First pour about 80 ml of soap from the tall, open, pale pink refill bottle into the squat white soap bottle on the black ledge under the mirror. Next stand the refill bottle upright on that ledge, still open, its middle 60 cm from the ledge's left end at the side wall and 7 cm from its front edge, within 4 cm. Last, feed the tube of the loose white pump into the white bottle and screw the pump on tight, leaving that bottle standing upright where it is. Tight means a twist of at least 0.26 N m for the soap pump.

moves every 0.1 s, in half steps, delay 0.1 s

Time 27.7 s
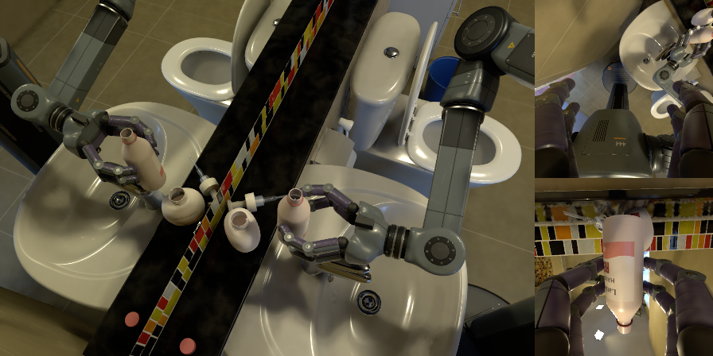C561 R507681328408521533465498406054t522464675i522537676m478536675r478463675e604642402 L576584254500600500462500593151t522588676i522412676m478412676r478588676e654530180

R503498519502498500500e482444513
R503498519502498500500e474434512
R504498515500498500500e470434507
R505500505500496500500e489462506
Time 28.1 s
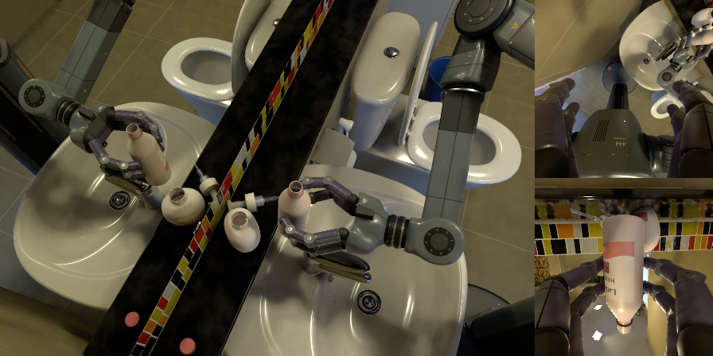C561 R507681332407521531468499405054t522464675i522537676m478536675r478463675e600629405 L576584254500600500463500593151t522588676i522412676m478412676r478588676e654530180

R503502505498496500500e523500508
R504500513500496500500e546512514
R505496521502496500500e552506515
R505498519502496500500
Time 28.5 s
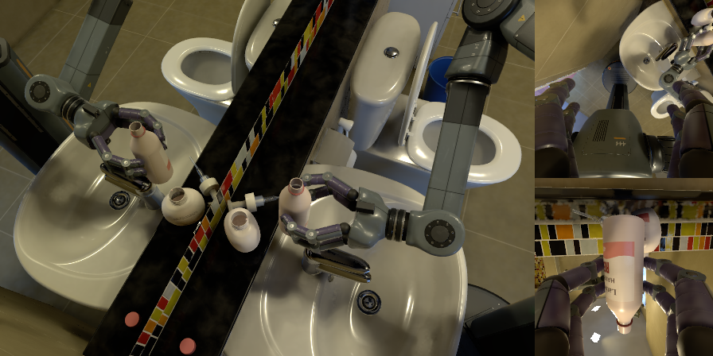C561 R508681334406521528471499404054t522464675i522537676m478536675r478463675e603626407 L576584254500600500462500593151t522588676i522412676m478412676r478588676e654530180

R503498517
R501498516502496500500
R502500523502494500500e582522508
R505500531500492500500e609530502
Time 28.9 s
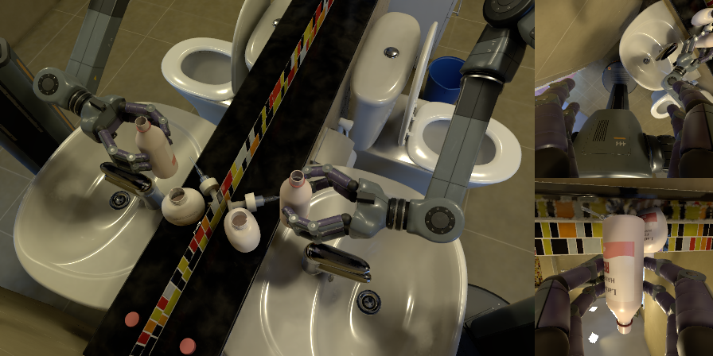C561 R508681338406521526474500403054t522464675i522537676m478536675r478463675e614628409 L576584254500600500463500593151t522588676i522412676m478412676r478588676e654530180

R506498536500490500500e629538491
R506498536500490502500e633544480
R504500535500490502500e625544468
R504500535500490500500e616540459
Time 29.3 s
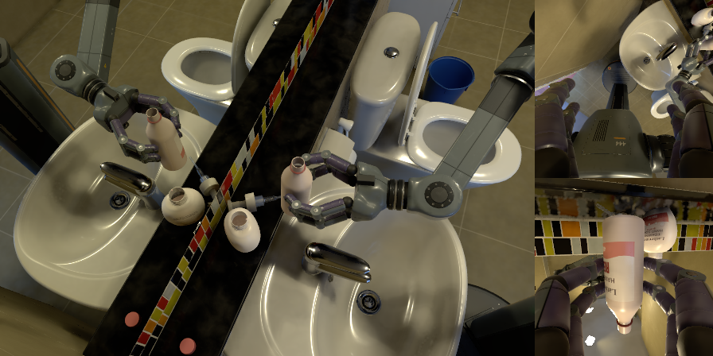C561 R509681345404521519480500402053t522464675i522537676m478536675r478463675e639636407 L576584254500600500463500593151t522588676i522412676m478412676r478588676e654530180

R503500541500488500500e614534450
R501502553500486502500e609530443
R502504559500484502500e593524443
R499506567500484500500e575530442
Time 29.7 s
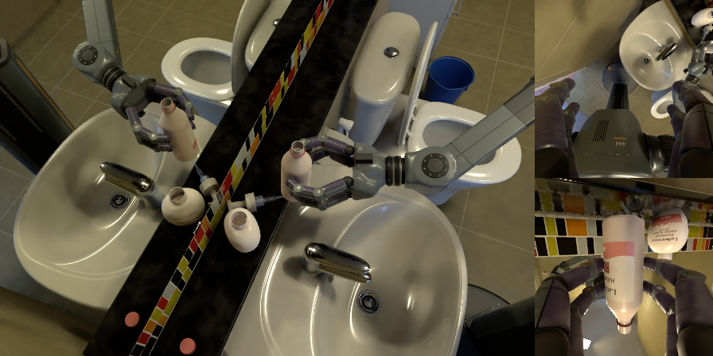C561 R509682355403520511489500401053t522464675i522537676m478536675r478463675e663644397 L576584254500600500463500593151t522588676i522412676m478412676r478588676e654530180

R488512581500486500500e559558427
R478518594500488500500e533578424
R472522597500490500500
R469524588500492500500
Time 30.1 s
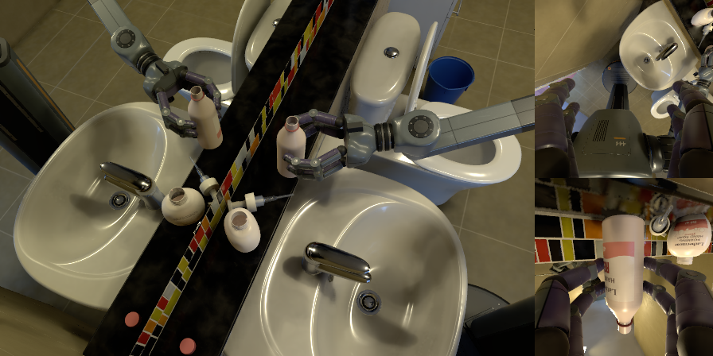C561 R506685373402521501499500400054t522464675i522537676m478536675r478463675e675655383 L576584254500600500462500593151t522588676i522412676m478412676r478588676e654530180

R474524571500494500500e472562459
R484524548e476552463
R494524523e484534473
R499518506e493520483
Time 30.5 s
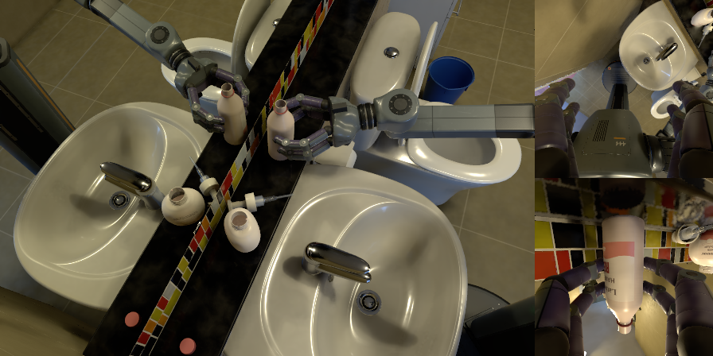C561 R501691387402521497503500400054t522464675i522537676m478536675r478463675e671669373 L576584254500600500463500593151t522588676i522412676m478412676r478588676e654530180

R500512500500500500500e496510487
R500508500e497504493
R500504498e500502498
Re502500502
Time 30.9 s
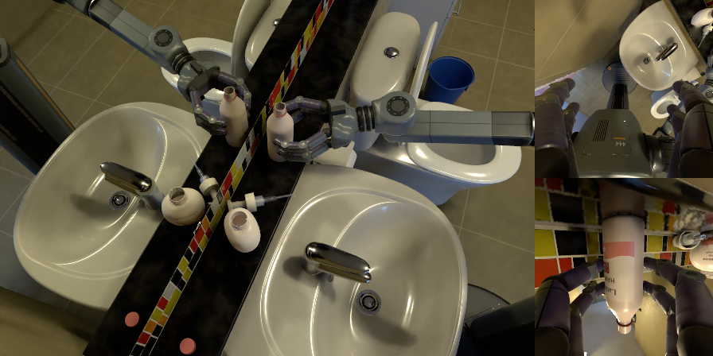C561 R501693387402521497503500400053t522464675i522537676m478536675r478463675e669672369 L576584254500600500463500593151t522588676i522412676m478412676r478588676e654530180

hold
hold
R500502500t500511498i500484497m500485497r500515497
Rt500502500i500497500m500497500r500503500
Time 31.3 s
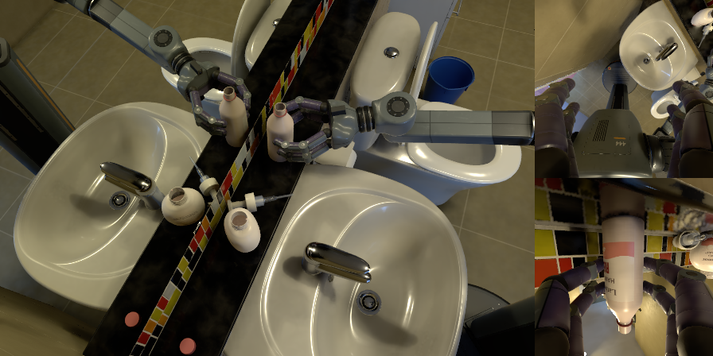C561 R501693387402521497503500400054t522464675i522537676m478536675r478463675e669672370 L576584254500600500463500593151t522588676i522412676m478412676r478588676e654530180

Rt500499500i500501500m500501500r500499500
Rt500498500i500502500m500502500r500498500
Rt500497500i500503500m500503500r500497500
Rt500494500i500506500m500506500r500494500
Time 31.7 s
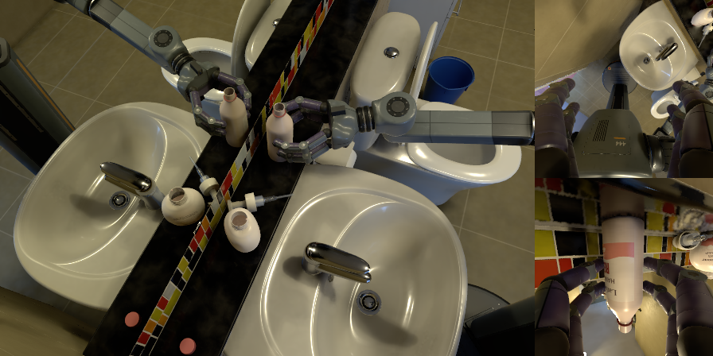C561 R501694387402521497503500400059t522461676i522539676m478539676r478461676e669672370 L576584254500600500463500593151t522588676i522412676m478412676r478588676e654530180

Rt500487500i500512500m500513500r500488500
Rm500511500
Rr500493500
hold
